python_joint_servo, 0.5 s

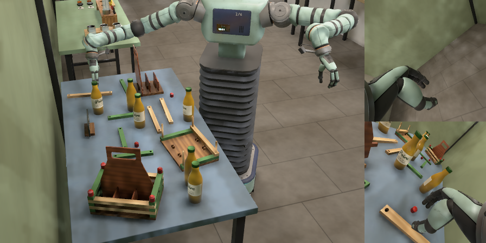R joints -4 63 24 69 115 -82 -32, 361 -636 86, 1 1 -100, 94 34 2, 44, tips 13 11 104, 18 67 105, 4 67 105. L joints 46 91 -34 113 92 -105 114, 472 445 262, 0 0 -100, -70 -72 0, 34, tips 13 -16 104, 18 -63 106, 3 -63 105. Torso joints 277. Base. Camera 2025 229 1019, -81 -20 -54, -24 97 -1
right.servo_j([-0.065, 1.100, 0.415, 1.196, 2.003, -1.432, -0.562])
right.gripper.move(0.044)
right.move_thumb(0.013, 0.011, 0.104)
right.move_index(0.018, 0.067, 0.105)
right.move_middle(0.004, 0.067, 0.105)
left.servo_j([0.802, 1.584, -0.593, 1.966, 1.609, -1.826, 1.995])
left.gripper.move(0.034)
left.move_thumb(0.013, -0.016, 0.104)
left.move_index(0.018, -0.063, 0.106)
left.move_middle(0.003, -0.063, 0.105)
torso.move(0.277)
base.move(0.000, 0.000, 0.000)

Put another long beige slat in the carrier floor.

right.servo_j([0.052, 1.070, 0.382, 0.963, 2.023, -1.504, -0.776])
right.move_index(0.018, 0.068, 0.105)
right.move_middle(0.004, 0.068, 0.105)
left.servo_j([0.801, 1.586, -0.593, 1.967, 1.609, -1.825, 1.996])
left.gripper.move(0.035)
left.move_thumb(0.013, -0.015, 0.104)
